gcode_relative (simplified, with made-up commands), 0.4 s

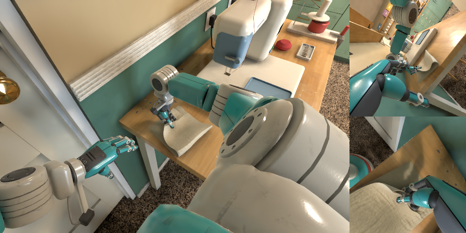R 282 -324 784, -63 10 -77, 77 -2 -64, 0, tips 11 22 84, 17 32 83, 1 31 84, -9 30 81, -11 22 64. L 261 -130 900, -4 -40 -91, 10 91 -41, 63, tips 10 8 81, 14 -69 82, 3 -69 83, -8 -70 80, -19 -69 68. Head -55 52. Camera 82 -64 1253, 35 -50 -79, -82 -57 0

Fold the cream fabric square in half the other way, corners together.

T1 G91 G1 X1.6 Y0.6 Z13.1 A2.1 B1.3 C2.3 S0.0
T1 M100 (little) 1.0 -2.1 -1.9
